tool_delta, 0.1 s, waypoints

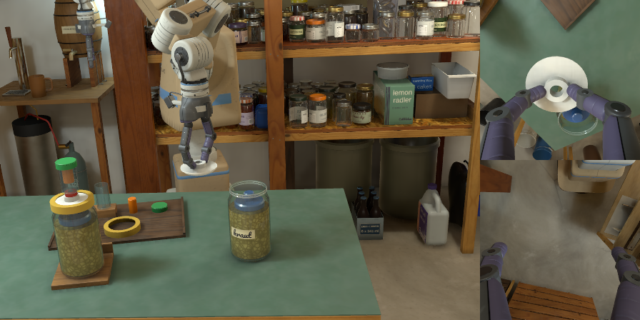R -557 370 2091, 0 100 0, 20 0 -98, 126, tips 0 -74 146, 0 74 147. L -111 444 1204, -1 100 0, 55 1 83, 25, tips 0 17 146, 0 -25 146. Base. Camera 668, -2 35 94, 100 5 0

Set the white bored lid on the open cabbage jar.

R500500500500500500500 L416527487500499484486t500487495i500519494 B500500499
